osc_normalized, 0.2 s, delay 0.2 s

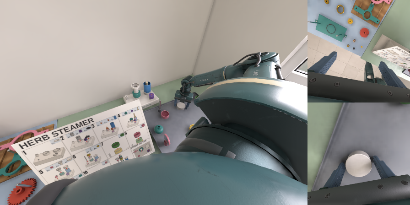R 325 -546 21, 1 0 -100, -90 -43 -1, 73. L 438 367 434, 0 0 -100, 0 -100 0, 110. Base. Head -43 46. Camera 89 -55 577, 51 -48 -72, -68 -73 0

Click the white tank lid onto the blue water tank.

[0.002, 0.004, 0.003, 0.000, 0.000, 0.000, 0.08, 0.000, 0.000, 0.000, 0.000, 0.000, 0.000, -1.00, 0.000, 0.000, 0.000, 0.000, 0.000]
